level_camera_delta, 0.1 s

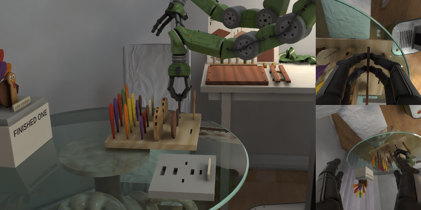R 33 321 1990, -38 83 -41, 73 0 -68, 126, tips 18 -74 147, 18 74 147, -18 74 147, -18 -74 147. L 73 541 1686, -1 100 -5, 99 0 -15, 0, tips 18 8 146, 18 -9 146, -18 -9 146, -18 8 146. Base. Camera 651, -1 32 95, 100 3 0

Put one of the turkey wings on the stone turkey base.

R500500500i500500500m500500500r500500500 L500464486500500500499t500487494i500518491m500519491r500482490 B500500500
